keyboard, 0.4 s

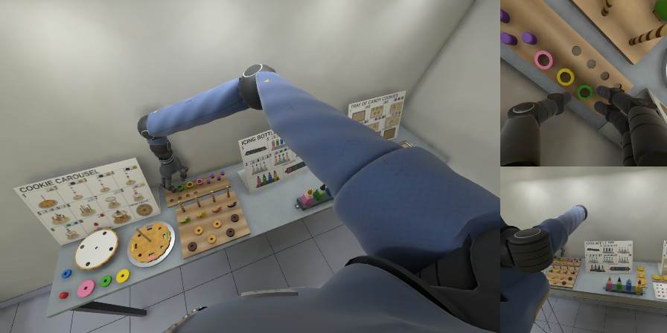R -359 817 563, -1 100 0, -52 0 -86, 40, tips 0 -32 177, 15 31 178, -15 30 178. Base. Head -15 50. Camera 885, 0 77 64, 100 -1 0

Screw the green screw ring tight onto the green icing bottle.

> a1 f15
